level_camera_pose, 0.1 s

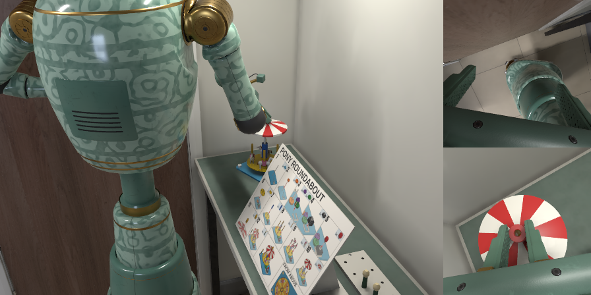R 138 641 1464, 64 76 -5, -7 0 -100, 22. L -427 689 1431, 7 98 20, 95 0 -31, 110. Base. Camera 866, -2 46 89, 100 4 0
R535660616564576495493500400022 L393672608507598520595500469110 B500500500

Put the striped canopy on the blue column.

R533662622564576494490500400012
